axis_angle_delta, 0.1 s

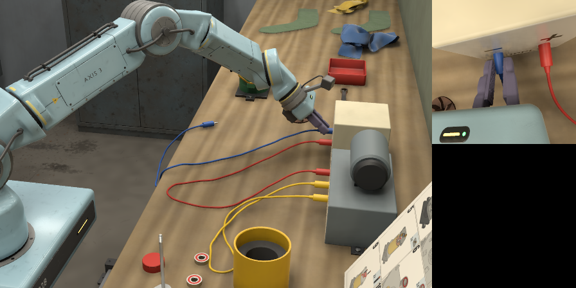R 637 505 914, 71 0 -70, -1 -100 0, 13. Base. Camera 646 -799 1551, -18 87 -47, 98 20 0

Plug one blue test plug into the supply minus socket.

position: -0.1 0.0 0.0; gripper: 2.6
base: 0.0 0.0 0.0
